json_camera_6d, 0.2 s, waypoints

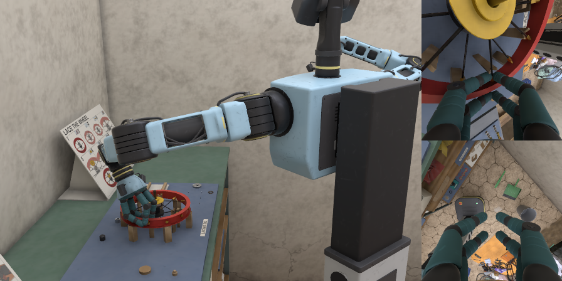R 409 -138 1589, 2 96 30, 80 -19 56, 13, tips 19 -14 131, 19 15 131, -19 15 131, -19 -14 131. L -187 229 1281, 44 90 -3, 83 -42 -38, 0, tips 19 9 130, 19 -7 130, -19 -5 129, -19 7 129. Base. Camera 683, -2 -95 -30
{"right": {"position": [0.409, -0.138, 1.589], "rotation": [-0.595, -0.225, 0.772, 0.804, -0.192, 0.563], "gripper": 0.013, "thumb": [0.019, -0.014, 0.131], "index": [0.019, 0.015, 0.131], "middle": [-0.019, 0.015, 0.131], "ring": [-0.019, -0.014, 0.131]}, "left": {"position": [-0.187, 0.229, 1.281], "rotation": [0.351, -0.137, 0.926, 0.826, -0.421, -0.376], "gripper": 0.000, "thumb": [0.019, 0.009, 0.130], "index": [0.019, -0.007, 0.130], "middle": [-0.019, -0.005, 0.129], "ring": [-0.019, 0.007, 0.129]}, "base": [0.000, 0.000, 0.000]}

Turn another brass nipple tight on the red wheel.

{"right": {"position": [0.409, -0.138, 1.589], "rotation": [-0.595, -0.227, 0.771, 0.804, -0.193, 0.563], "gripper": 0.013, "thumb": [0.019, -0.014, 0.131], "index": [0.019, 0.014, 0.131], "middle": [-0.019, 0.014, 0.130], "ring": [-0.019, -0.014, 0.131]}, "left": {"position": [-0.182, 0.227, 1.280], "rotation": [0.186, -0.073, 0.980, 0.966, -0.166, -0.196], "gripper": 0.000, "thumb": [0.019, 0.001, 0.127], "index": [0.019, 0.002, 0.126], "middle": [-0.019, 0.002, 0.125], "ring": [-0.019, -0.001, 0.126]}, "base": [0.000, 0.000, 0.000]}
